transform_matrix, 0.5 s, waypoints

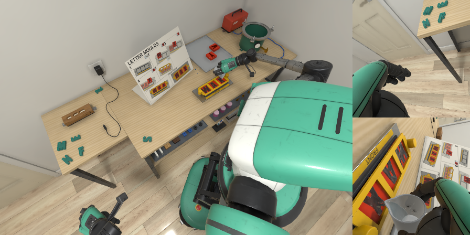R 255 -629 881, 49 -37 -79, 62 79 1, 38, tips 15 20 124, 24 73 125, 6 74 125, -10 43 56, -22 42 51. L 469 332 971, 0 0 -100, -100 0 0, 96, tips 15 12 123, 21 -106 124, 4 -106 125, -13 -107 122, -28 -104 102. Base. Camera 210 215 1713, 19 -44 -88, -93 -37 -1
right matrix: -0.615 0.615 0.493 0.255 0.489 0.788 -0.374 -0.629 -0.618 0.011 -0.786 0.881; gripper: 0.038; thumb: 0.015 0.020 0.124; index: 0.024 0.073 0.125; middle: 0.006 0.074 0.125; ring: -0.010 0.043 0.056; little: -0.022 0.042 0.051
left matrix: -0.001 -1.000 0.001 0.469 -1.000 0.001 0.005 0.332 -0.005 -0.001 -1.000 0.971; gripper: 0.096; thumb: 0.015 0.012 0.123; index: 0.021 -0.106 0.124; middle: 0.004 -0.106 0.125; ring: -0.013 -0.107 0.122; little: -0.028 -0.104 0.102
base: 0.000 0.000 0.000

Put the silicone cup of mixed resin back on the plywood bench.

right matrix: -0.713 0.610 0.347 0.258 0.552 0.793 -0.259 -0.630 -0.432 0.007 -0.902 0.886; gripper: 0.023; thumb: 0.016 0.030 0.122; index: 0.023 0.068 0.124; middle: 0.006 0.070 0.124; ring: -0.011 0.044 0.056
